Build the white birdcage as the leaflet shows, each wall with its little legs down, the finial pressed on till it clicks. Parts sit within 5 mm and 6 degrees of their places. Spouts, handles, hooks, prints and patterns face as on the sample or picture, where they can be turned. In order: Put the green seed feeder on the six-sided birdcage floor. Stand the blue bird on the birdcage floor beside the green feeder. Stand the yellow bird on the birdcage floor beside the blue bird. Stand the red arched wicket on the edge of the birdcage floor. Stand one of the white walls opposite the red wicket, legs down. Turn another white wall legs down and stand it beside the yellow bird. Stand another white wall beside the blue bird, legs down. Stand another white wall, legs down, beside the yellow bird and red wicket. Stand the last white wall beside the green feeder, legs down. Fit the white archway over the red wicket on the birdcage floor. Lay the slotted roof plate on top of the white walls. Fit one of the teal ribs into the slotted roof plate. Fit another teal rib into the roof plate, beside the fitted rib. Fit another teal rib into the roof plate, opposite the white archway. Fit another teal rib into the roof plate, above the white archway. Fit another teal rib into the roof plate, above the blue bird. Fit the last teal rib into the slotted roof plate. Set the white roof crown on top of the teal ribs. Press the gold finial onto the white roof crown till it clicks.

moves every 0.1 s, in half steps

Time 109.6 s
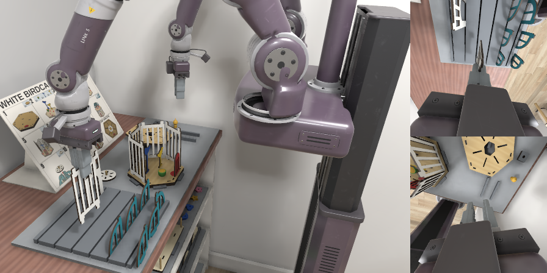C528 R484607530500600500476500597020e516489518 L437609412501600498592498462004e477498411

L557456571502540499500
L563466578502544499500
L566472581501548498500
L566472581501548498500
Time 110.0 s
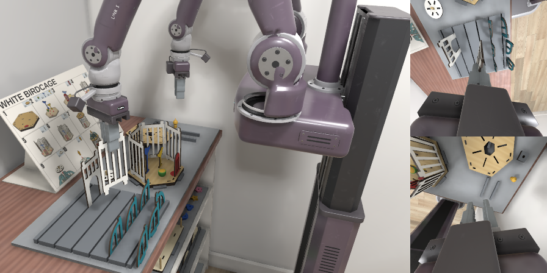C528 R484607530500600500476500597020e516489518 L450602429500600498574498433004e487488420

L568474579504548499500
L568474579504548499500
L566474581502548499500
L566480579502546499500
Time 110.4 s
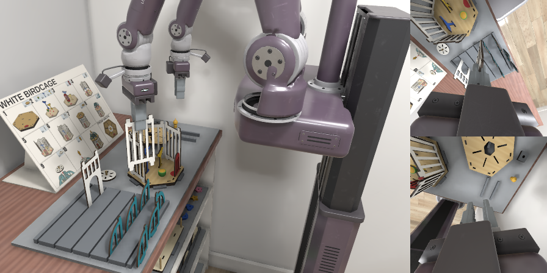C528 R484607530500600500476500597020e516489518 L464596447499600498546499411004e498482429

L560500573504542499500
L550526561503536497500
L533552537501522498500
L517570516502510499500
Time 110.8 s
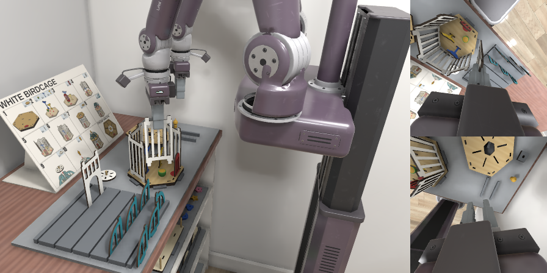C528 R484607530500600500476500597020e516489518 L473604458500600499526499403004e500485438

L506574507
R501498498 L502568501
L501546504
L500528508
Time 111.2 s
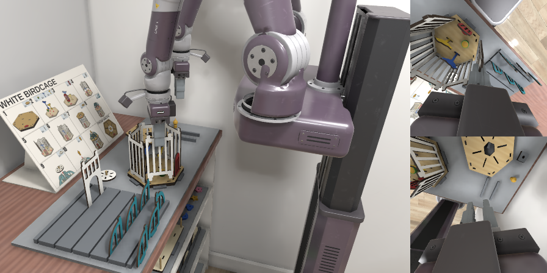C528 R484607530500600500476500597020e516489518 L473616460500600500525500403004e494495443

L499514513
L499508513
hold
hold
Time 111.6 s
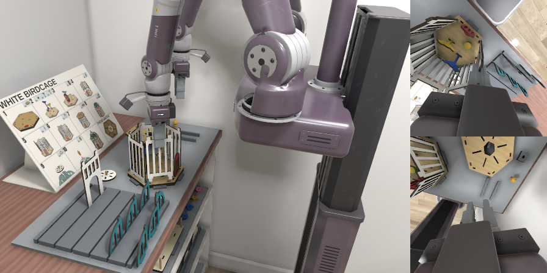C528 R484607530500600500476500597020e516489518 L473618462500600500525500403004e493497445

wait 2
L502498499
L500498500
L499498498500502500500
hold
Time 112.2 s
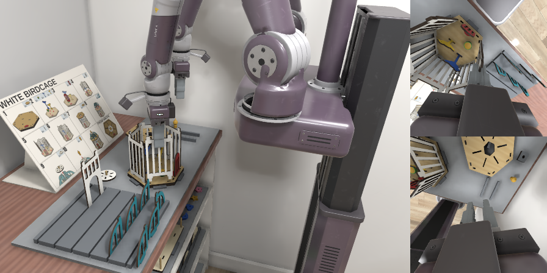C528 R484607530500600500476500597020e516489518 L472618462500600500524500403004e493497445

hold
hold
L502504499501500502500
L500506500
L499506502501500502500
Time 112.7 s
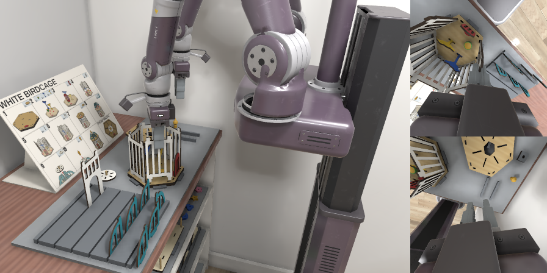C528 R484607530500600500476500597020e516489518 L472619462499600500524500403004e493498445

L499506502
L501506502
L502504499
L502504499
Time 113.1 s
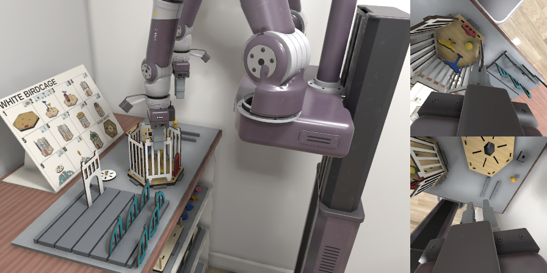C528 R484607530500600500476500597020e516489518 L472621463499600500524500403004e493499446

L502504499
L501504498
L501504498
hold
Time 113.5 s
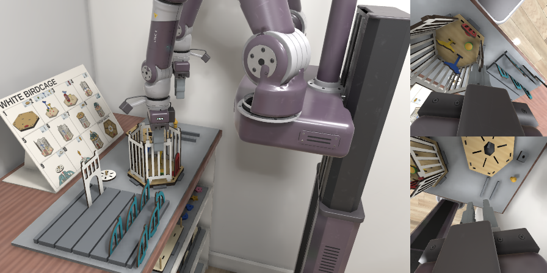C528 R484607530500600500476500597020e516489518 L472622463499600500524500403004e492500447

hold
hold
L501508498
L501514498
L502514499
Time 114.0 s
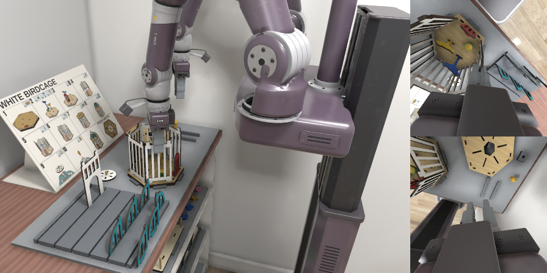C528 R484607530500600500476500597020e516489518 L472623463499600500524500403004e492501447

L502514499
L503512497
L503510497
L503506497
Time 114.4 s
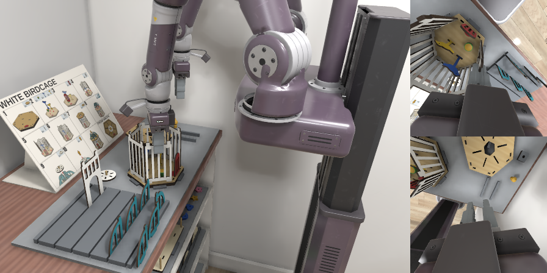C528 R484607530500600500476500597020e516489518 L472624463499600500524500403004e491502447

L503500497
hold
hold
hold
hold
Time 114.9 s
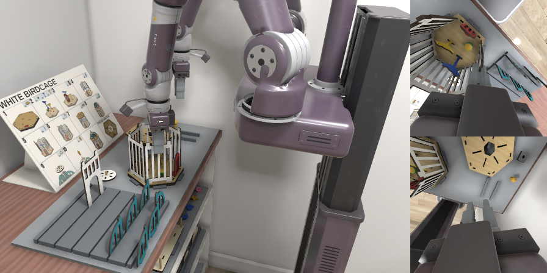C528 R484607530500600500476500597020e516489518 L472624463499600500524501403004e492501447

L502500499500500500517
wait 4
L501498498
hold
hold
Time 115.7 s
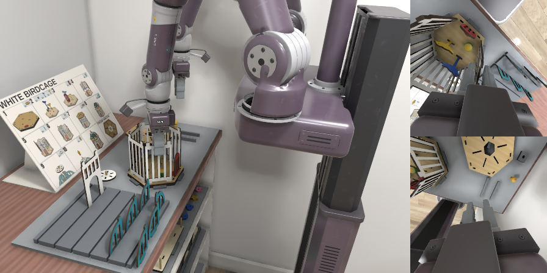C528 R484607530500600500476500597020e516489518 L472624463499600500524500403021e492502447

R502486499 L502488499
R498478501500500500511 L502472499
R480500512499500502500 L499452496500498500500
R461532525497500505519 L492436494500492500500
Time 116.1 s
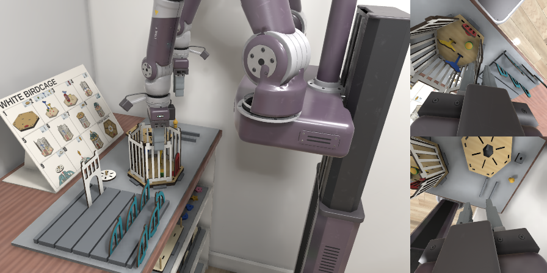C528 R482606531499600500476500597031e516488519 L472618462499600500525501403021e494497445

R447556533498500507500 L473432485499480498500
R440570537498498509513 L451440474499466498500
R438578540498498509500 L432464463498452499500
R440578539498500509513 L419486454498440499500
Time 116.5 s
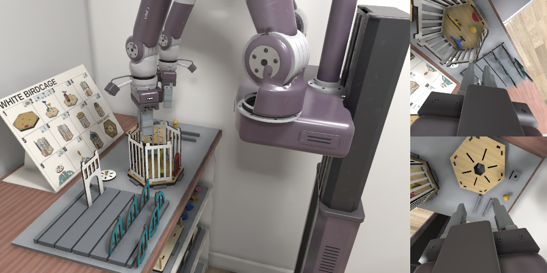C528 R470621540495600497475501597057e506504526 L462606457500600500547500412021e493490438

R440576537496500509500 L411500450498436499500
R442576537497500511508 L411506448498436499500
R451574532 L411508448498436499500
R461568525500500506500 L414510451498436499500
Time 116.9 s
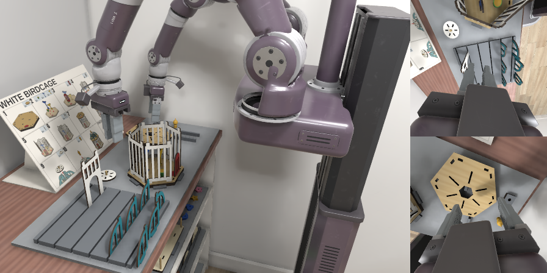C528 R457638548490599495475503597078e499523533 L442607446502600499583498444021e482496431

R478550512 L428516458498446501500
R495532504501500504500 L445524467498460501500
R502514499 L472526481501476502500
L492524492
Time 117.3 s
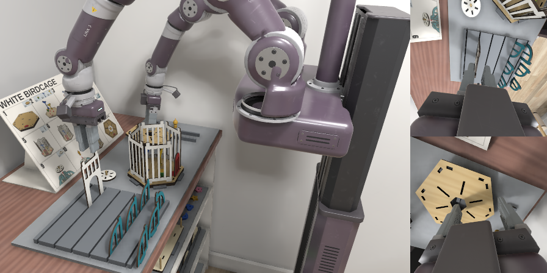C528 R454646550488599494475502597078e498532534 L430612440503600500596497472021e474503427

R502498499 L501514498
L502504499498500501500
hold
hold
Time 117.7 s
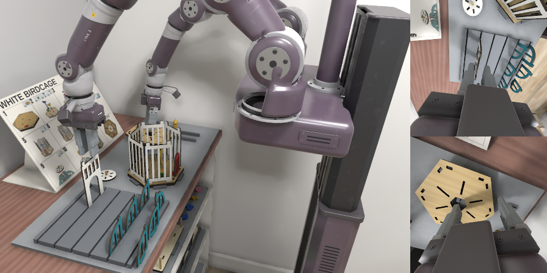C528 R454646550487599495475502597078e498532534 L430614440503600499596497473021e473505428

hold
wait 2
R501496498
hold
hold
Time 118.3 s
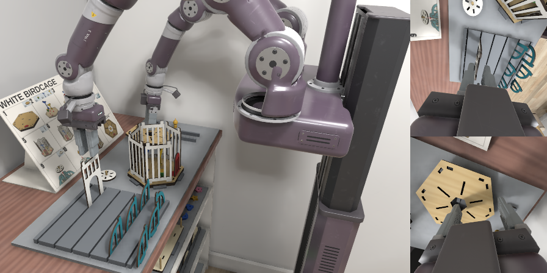C528 R454646549487599495475502597078e498532534 L430614440503600499596497473021e473505428

hold
L501508498
L501520496
L501532496501502502500
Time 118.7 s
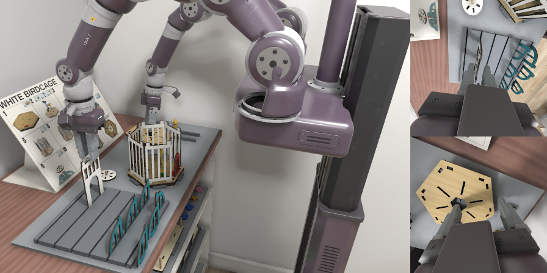C528 R454646549487599495475502597078e498532534 L430617439503600499596497473021e472507428

L501536496
L503532497
L504524499
L502512499
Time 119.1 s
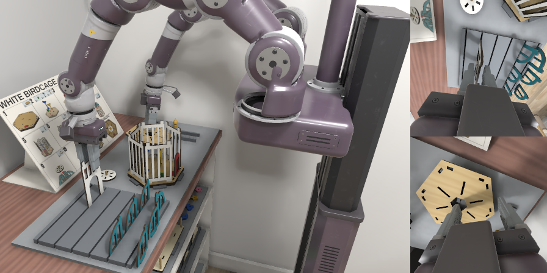C528 R454646549487599495475502597078e498532534 L430624439502600499596498472021e470512428

L502502499
hold
L502498499500500500480
hold
